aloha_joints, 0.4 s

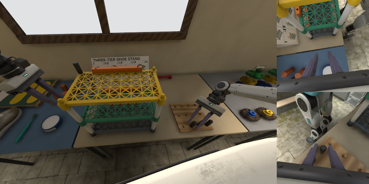R joints 61 81 -93 84 125 -79 -127, 289 -398 47, -30 57 -77, 89 46 0, 40. L joints 72 46 -53 74 86 -106 -76, 529 303 219, -5 -26 -96, -98 20 0, 38. Torso joints 394. Base. Head -15 47. Camera 147 -20 583, 66 -18 -73, -26 -97 0
[1.251, 0.804, -0.922, 1.296, 1.503, -1.843, -1.326, 0.30, 1.070, 1.407, -1.631, 1.466, 2.189, -1.380, -2.224, 0.31, 0.394, 0.000, 0.000, 0.000, -0.260, 0.820]

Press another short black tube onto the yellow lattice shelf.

[1.251, 0.804, -0.922, 1.295, 1.503, -1.844, -1.326, 0.30, 1.069, 1.407, -1.631, 1.464, 2.190, -1.379, -2.228, 0.00, 0.394, 0.000, 0.000, 0.000, -0.260, 0.820]
